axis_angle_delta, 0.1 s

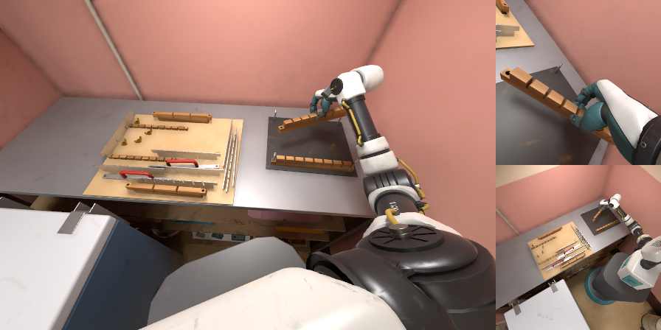R 531 -490 145, 0 1 -100, 100 2 0, 13, tips 15 32 124, 23 60 125, 7 60 125, -10 42 56, -22 41 51. Base. Head -19 53. Camera 76 -31 609, 55 -20 -81, -33 -94 1

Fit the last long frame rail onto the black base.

position: 2.5 -1.2 0.0; rotation: 0.01 0.00 -1.00 6.5; gripper: 0.0; thumb: 0.2 1.8 -0.7; index: -0.2 -1.0 -0.3; middle: -0.1 -0.9 -0.4; ring: 0.0 0.0 0.0; little: 0.1 -0.1 0.1
base: 0.0 0.0 0.0
